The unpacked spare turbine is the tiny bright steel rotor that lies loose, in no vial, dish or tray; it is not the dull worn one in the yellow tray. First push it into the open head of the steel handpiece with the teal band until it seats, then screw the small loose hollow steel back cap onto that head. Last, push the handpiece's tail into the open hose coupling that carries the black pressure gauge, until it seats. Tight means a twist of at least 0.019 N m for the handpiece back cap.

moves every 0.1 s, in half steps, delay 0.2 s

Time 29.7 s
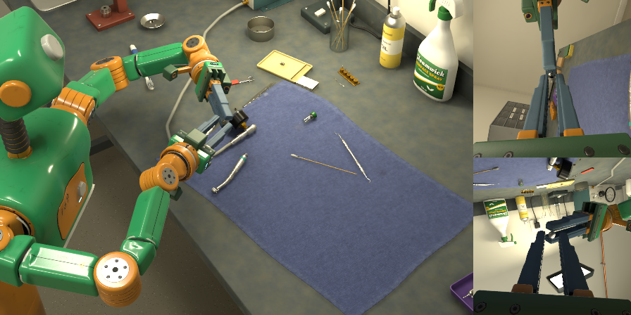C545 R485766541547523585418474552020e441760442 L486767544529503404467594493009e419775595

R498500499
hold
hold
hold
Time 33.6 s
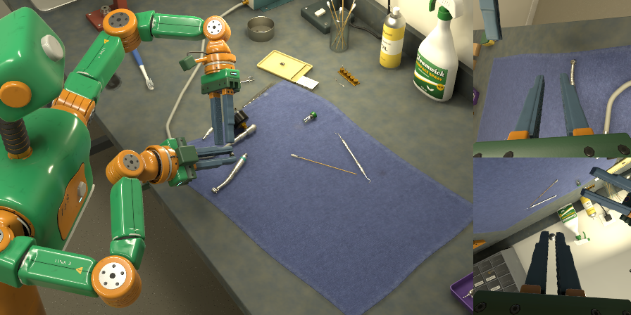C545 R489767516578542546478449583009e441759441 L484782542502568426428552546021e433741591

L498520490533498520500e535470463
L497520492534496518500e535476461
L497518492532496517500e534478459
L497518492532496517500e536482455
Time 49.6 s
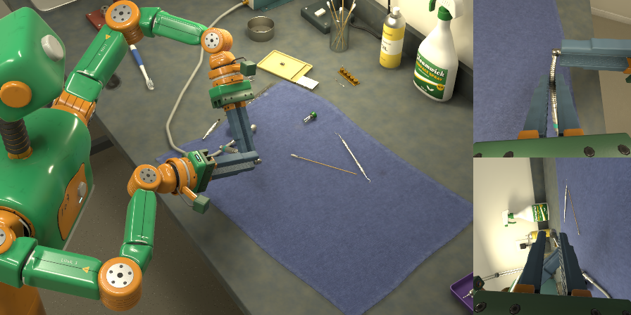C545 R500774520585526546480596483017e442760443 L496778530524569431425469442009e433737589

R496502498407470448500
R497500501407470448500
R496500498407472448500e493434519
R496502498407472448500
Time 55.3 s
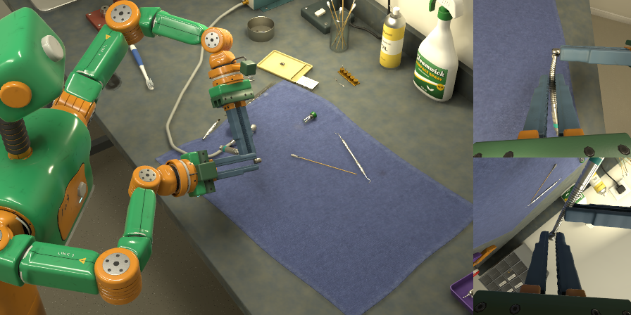C545 R500774520585526546483432571010e442759443 L496778530524568431425469442009e433736589

R496498498590528553500e501498503 L496498498
R496500498592528553500e500502500
R498500499593530552500e500506500
R496500498593530552500e500506500
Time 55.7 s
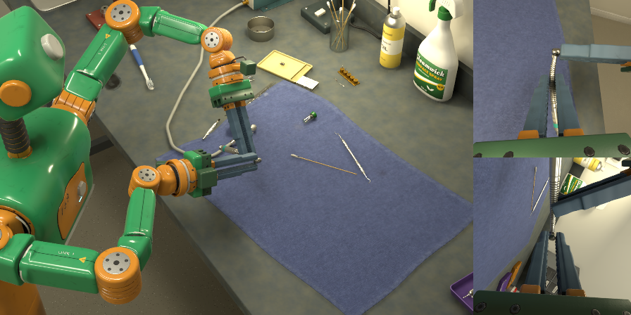C545 R500773520585527546516405526010e442758443 L496778531524568431425468442009e433736589

R496500498592528553500e500504500 L496498498
R496498498595528552500e500504500
R496500498593530552500e500504500
R496500498592530553500e500510504
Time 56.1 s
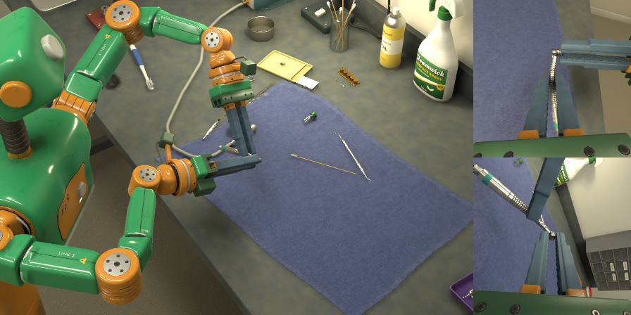C545 R500773520585526546548424456010e442759443 L496777531524569431425469442009e433736589

R496500498592528553500e500508504
R496500498595528552500e499506497
R496500498593528552500e500502500
R496500498592530553500e500504500
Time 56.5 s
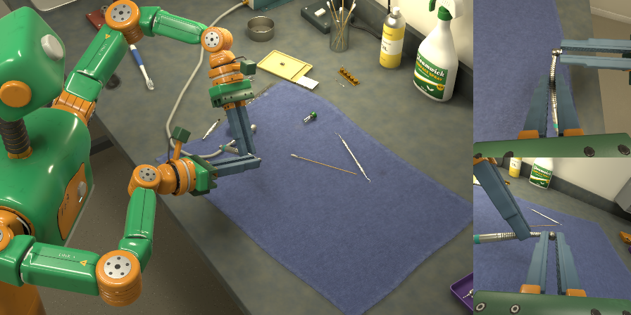C545 R500773520585527546550491414010e441761443 L496777531524569431425469442009e433736589

R496500498592530553500e501504507
R496500498592528553500e500504504
R496500498595528552500e500500500
R496500498588528549500e501496503
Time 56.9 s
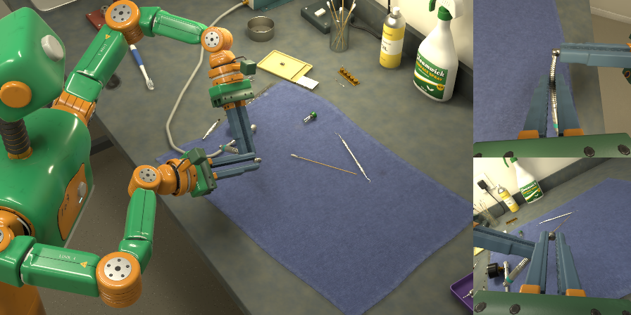C545 R500774520585527546515571431010e441762443 L496777531524569431425469442009e433736589

R496498498554518531500
R496498500521506512500
hold
hold
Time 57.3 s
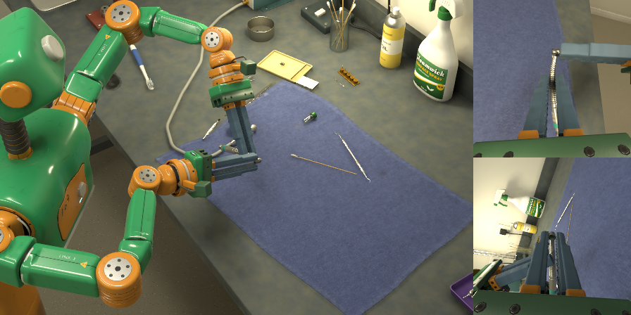C545 R500773520585527546489593466010e441762443 L496777531524569431425469442009e433736589

R496500498500498500510
R496500498498498499507
R498500499498500499500
R498498499
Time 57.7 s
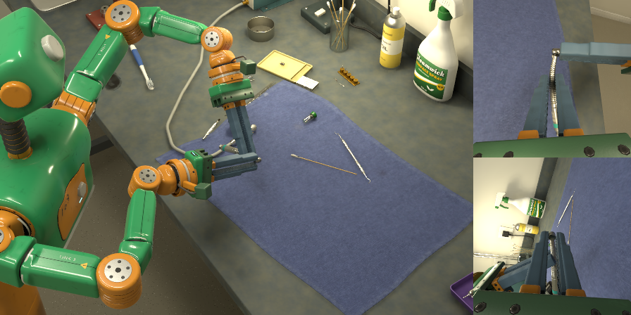C545 R500774520585526546489594467017e441762443 L496777531524568431425469442009e433736589

hold
hold
R497500497495498497500
R496500498462488478500e502468496
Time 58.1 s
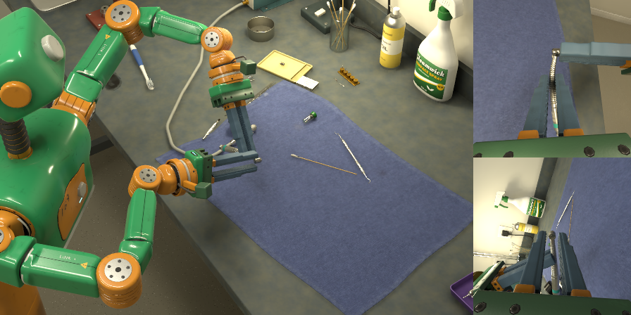C545 R500773520585526546489594466017e441762443 L496777531524568431425469442009e433736589

R496500498427476458500 L496500498
R496500498411472450500
R496502498407472448500e497432512 L496500498
R497502497407472448500 L496500498
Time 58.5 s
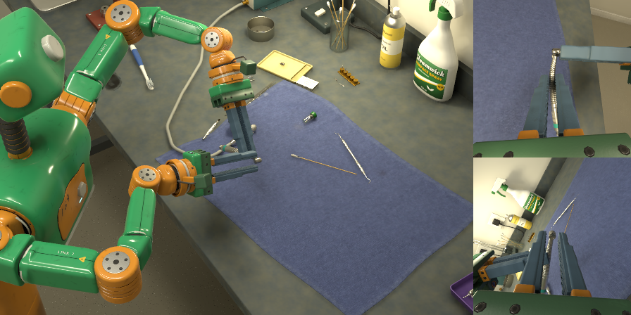C545 R500773520585526546512576436017e442753443 L496777530524569431425469442009e433736589

R497500497407470448500e489432519
R497500497407470448500 L496500498
R497500497407470448500e482438534
R496502498407472448500 L496500498
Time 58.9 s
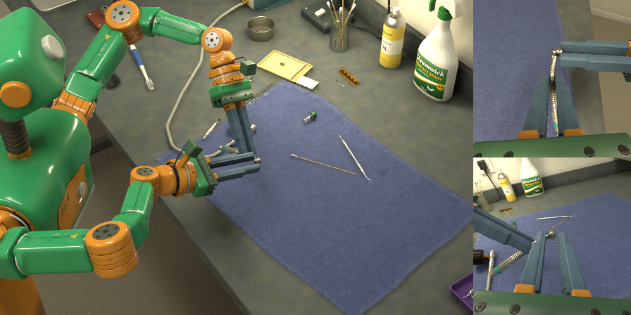C545 R500773520585526546546508411017e440739447 L496778530524569431425469442009e433736589

R498500499409472449500e484460530
R498500499409470449500e494484513
R497500497407470448500e500500500 L496500498
R497500497408470447500e503506497
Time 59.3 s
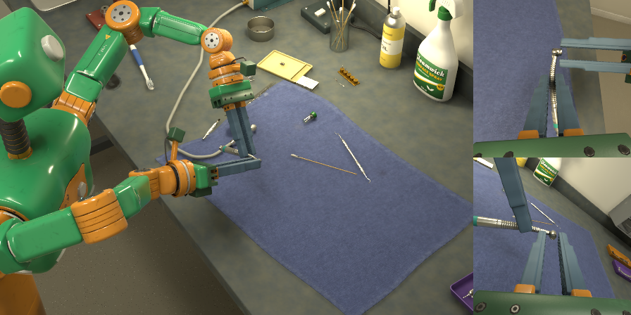C545 R500773520585526546551435443017e436730452 L496778530524568431425469442009e433736589

R496498498408470447500e503508497
R496498498408470447500e503508497
R496500498407470448500e503506497
R498500499407470448500e503506497
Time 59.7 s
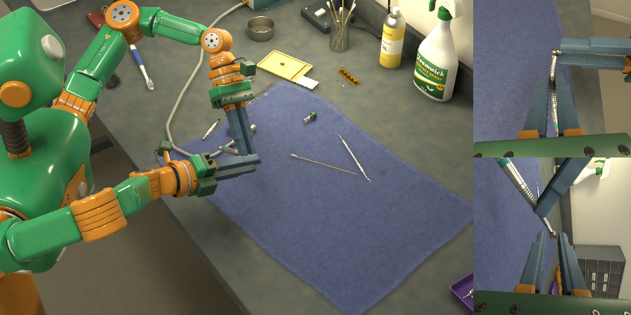C545 R500773520585526546524403511017e437731451 L496778530524569431425469442009e433737589

R498498499408470447500e503506499
R496498498408470447500e501504498
R496500498408472447500e502504501
R496500498408472447500e502502501
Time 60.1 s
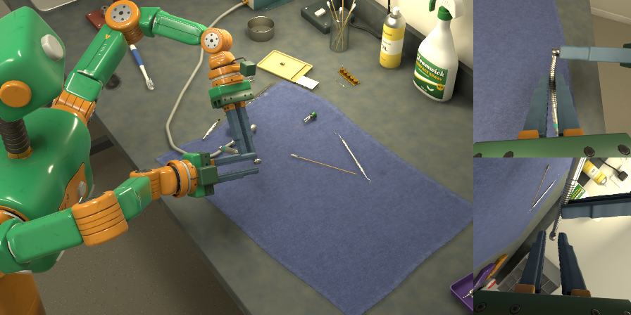C545 R500773520585526547476440577017e437732450 L496778530524569431425469442009e433737589

R496500498407470448500e499498502
R496500498407470448500e499498502
R498498499412472451500e499500502
R498498499446482469500
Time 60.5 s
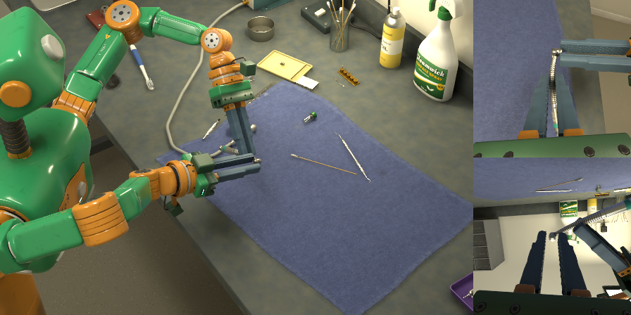C545 R500774520584526547451504587017e437732451 L496778530524568431425469442009e433737589

R496498498482494487500
R496500498497500497500
hold
hold
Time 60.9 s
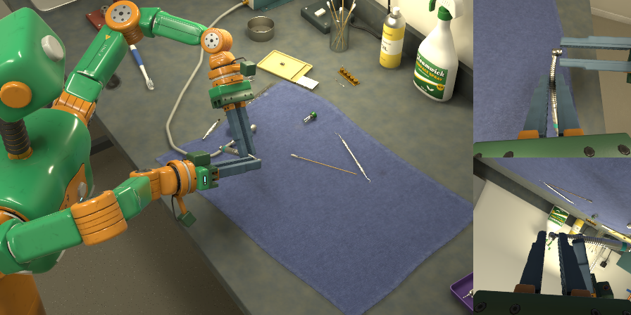C545 R500773520585526546447541574017e437732451 L496778530524569431425469442009e433737589

R497498497
R497498497500500500492
hold
hold
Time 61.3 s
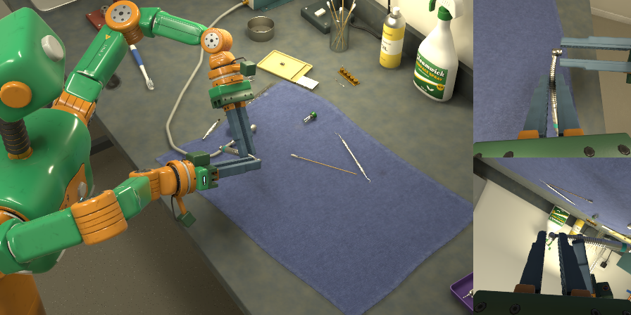C545 R500773520585526546447541574010e437732451 L496778530524568431425469442009e433737589

R498498499500500500497
hold
hold
hold
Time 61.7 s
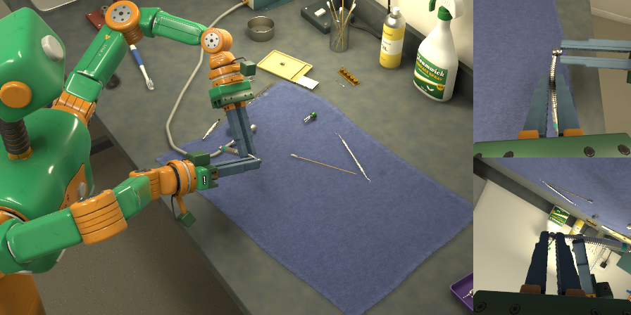C545 R500773520585526546447541574009e437731451 L496778530525568431425469442009e433737589

R496498498538512522500 L496498498
R498498499577524542500
R498498499593530552500
R498498499595530552500 L497498497
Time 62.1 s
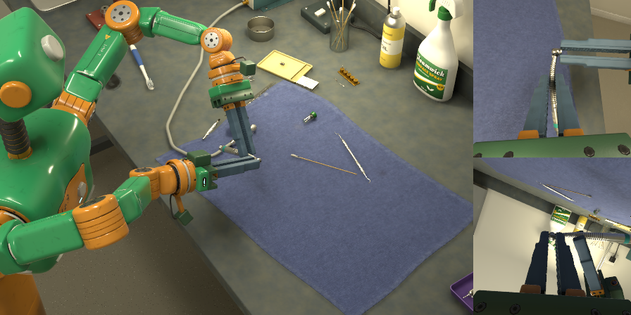C545 R500773520585526546450511586009e439737448 L496778531524569431425469442009e433736589

R496496498595528552500 L496496498
R496496498593528552500
R498498499593528552500
R498498499593530552500e502558496 L498498499
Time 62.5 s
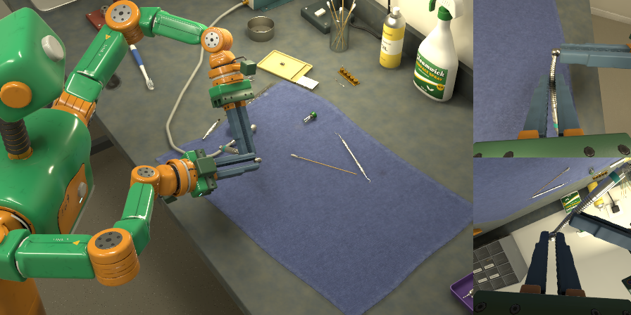C545 R500773520585527546479437575009e441751443 L496777530524569431425469442009e433736589

R499498497593530552500e500532500
R496498498593530552500e500512500
R496500498593530552500e500504500
R496500498591528551500e500502500
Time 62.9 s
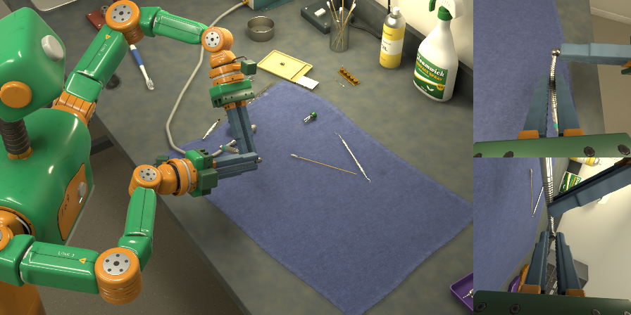C545 R500773520585526546526404507009e442759443 L496777530524569431425468442009e434736588

R497500497593528552500e499506497
R497500497592530553500e500506500
R496500498592530553500e500508504
R496498498593530552500e500508504
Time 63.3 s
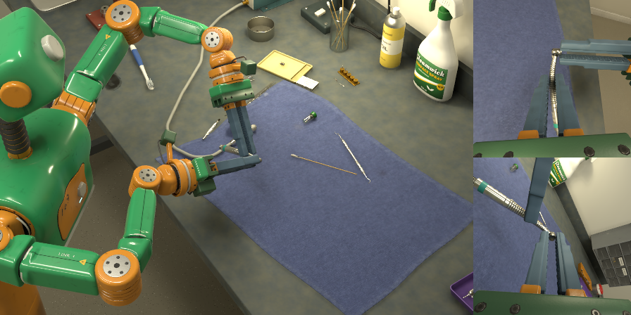C545 R500773520585527546552438441009e442760443 L496777530524569431425469442009e434736588

R496498498595528552500e499506497
R496500498593528552500e500504500
R496500498592530553500e500508504 L496498498
R496500498588528549500e500506504
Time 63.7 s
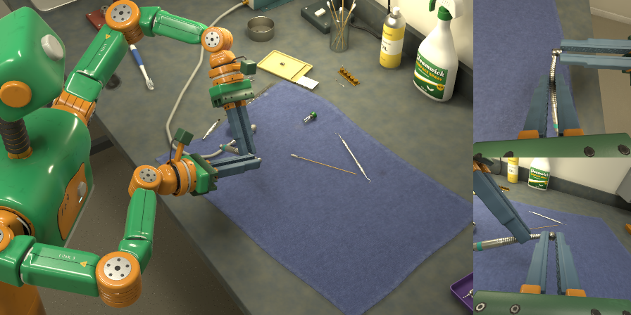C545 R500773520585526546544512411009e441761443 L496777530524569431425469442009e433736589

R496500500556516530500
R496500500521506512500
hold
hold
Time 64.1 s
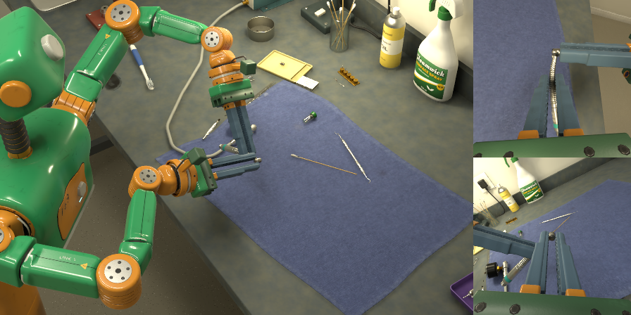C545 R500773520585527546529549418009e441763443 L496777531524569432425469442009e433736589

R496498498526508514500e501492498
R496498498556516532500e501492498
R498498499568520538500e500500500
R498498499565520536500e500502500
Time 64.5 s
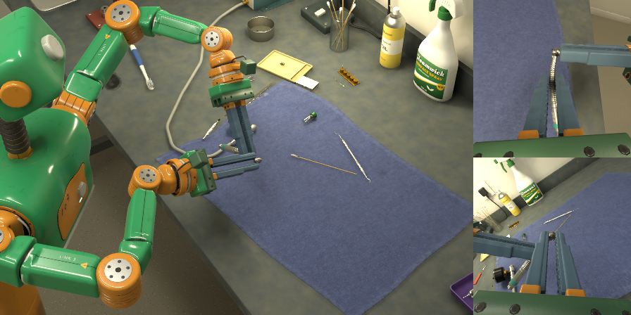C545 R500773520585527546518566428010e441762443 L496777531524569431425469442009e433736589

R496500498542514524500
hold
hold
hold
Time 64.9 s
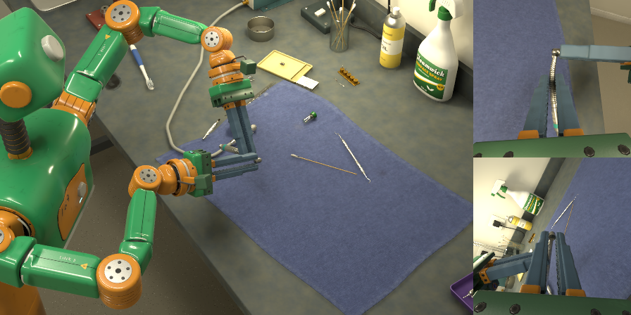C545 R500773520585527546499587451009e441763443 L496777531524569431425469442009e433736589

R495500497500500500511e500492496
R495500496e500490496
R495500496e500494496
Re501494498
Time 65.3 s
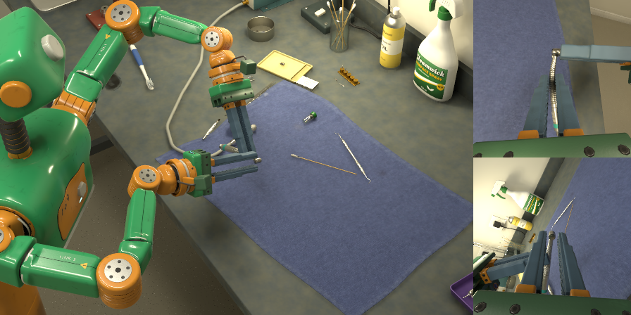C545 R500774520585527546499587451020e441762443 L496777530524568431425469442009e433736589

hold
R495498497
R481494489
R467490480
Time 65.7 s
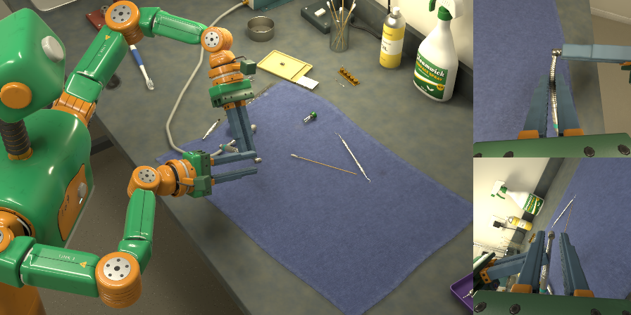C545 R500773520585527546499587451020e441761442 L496777530524569431425469442009e433737589

R467490480494496495500
R475492486486494491500
hold
R495500497496500498500
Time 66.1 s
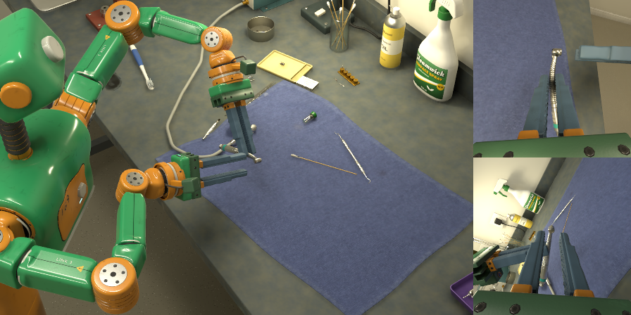C545 R494772516584526547503585447020e440759438 L496777530524568431425469442009e433737589

hold
hold
R495498497486496491500 L501496512507496499500
R493498497473492483500 L507494528516494499500
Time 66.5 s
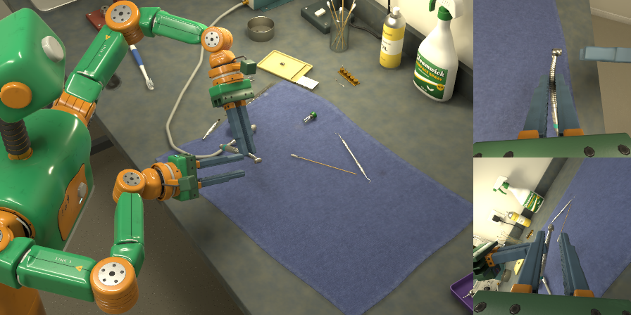C545 R494772516585527546503584446020e440759438 L496777531524568431425469442009e433737589

R491498496467490480500 L514494542525492498500
R492498494466488482500 L519496550530492496500
R492498494466488482500e497468497 L521498556533492495500
R492498494466490482500e498470499 L522502557536494494500
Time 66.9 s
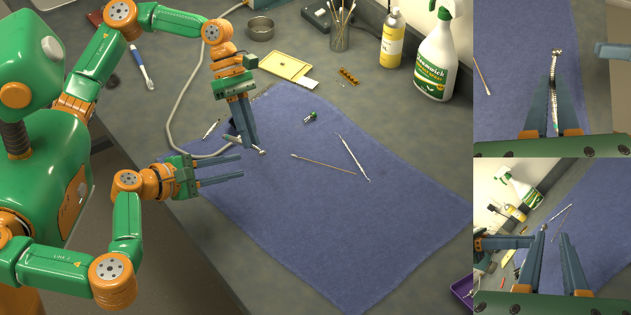C545 R493771516585526546517568429020e440755438 L500776539528578444428479434009e433732586

R493498497467490480500e497470501 L522504557538494493500
R493500497471490482500 L523504555538496493500
R494498495475492486500 L521504554538496493500
R494498495482494492500 L521504556537496495500
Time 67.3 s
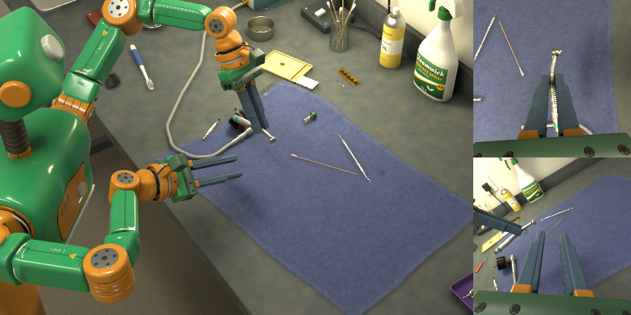C545 R491771515585526546532544416020e439749437 L506777552534589471430503429009e435726581

R495498497489498495500 L522502557537496495500
L522502557537496497500
L521500556537496497500
L521500556538498498500
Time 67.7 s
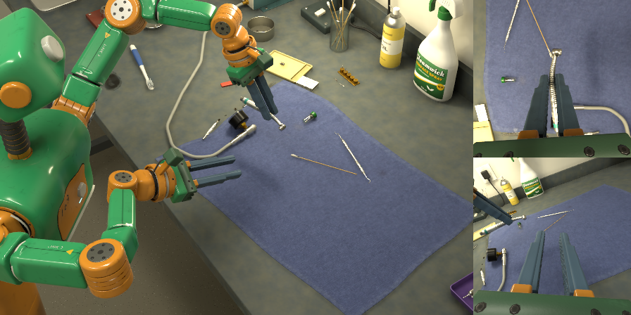C545 R491771515585527546535537414020e439746438 L510778563536593493432521430009e438723576

L520500553538498498500e524502480
L519498550536498499500e525510485
L514498542527496499500e521510488
L509498528522504501500e517510492
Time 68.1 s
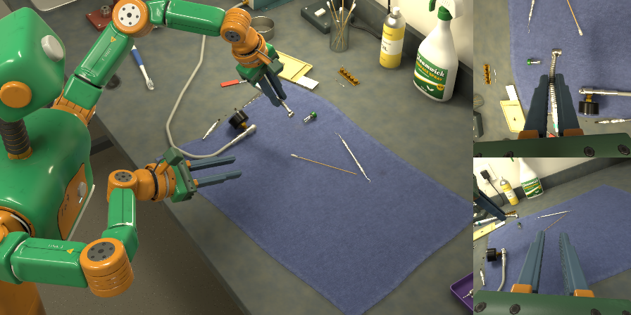C545 R491771515585527546534537414020e439746438 L515778575537591519434540437009e442723572

L503500512528540511500e512520508
L498498504536576521500e509522515
L497498501538590528500
L496500498537594530500
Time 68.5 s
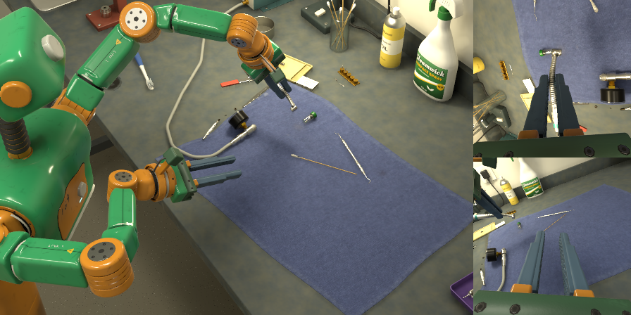C545 R491771515585527546534537414020e439746438 L517778579537589528417545467009e444726573

L497500497539594529500
L496498498539594529500
L496498498539596531500
L496498498539596531500
